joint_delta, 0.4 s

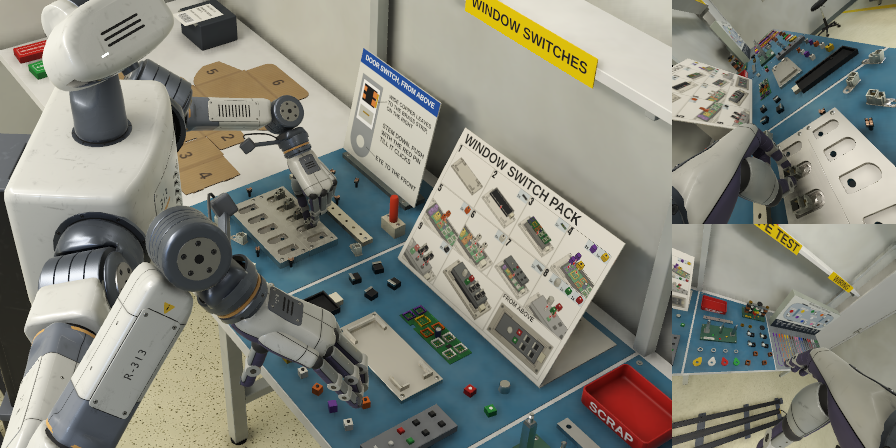R joints 15 88 39 124 98 -105 34, 349 -395 546, 0 0 -100, 100 0 0, 96, tips 15 -12 123, 21 106 124, 4 106 125, -13 107 122, -28 104 102. L joints -34 47 29 83 99 -70 -89, 292 525 34, 4 -7 -100, -63 77 -8, 2, tips 15 -33 124, 16 -57 126, 7 -45 63, -10 -43 56, -22 -42 51. Torso joints 828. Base. Camera 423 -1174 1392, -4 78 -63, 100 5 0

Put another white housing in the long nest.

L500500500500500500500502t500502500i500498500m500500500r500500500l500500500 B500500500
